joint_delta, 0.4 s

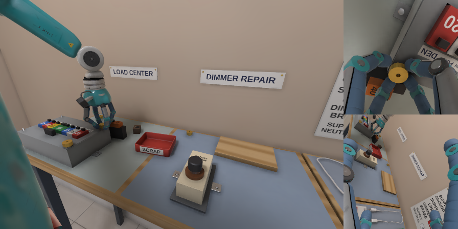R joints 19 54 -3 106 136 -70 25, 402 -236 1166, 3 100 -7, 100 -3 5, 126, tips 0 -73 123, 72 0 123, 0 72 123, -72 0 123. L joints 6 109 -43 108 -81 50 -167, 271 581 926, -1 0 -100, -100 -8 1, 21, tips 0 17 122, 24 0 123, 0 -18 122, -14 0 121. Torso joints 520. Base. Head 48 22. Camera 138 70 1152, 62 69 -37, 74 -67 0

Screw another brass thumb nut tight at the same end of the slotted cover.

L501499501501499500502522t500512501i505500500m500489501r482500502 B500500500
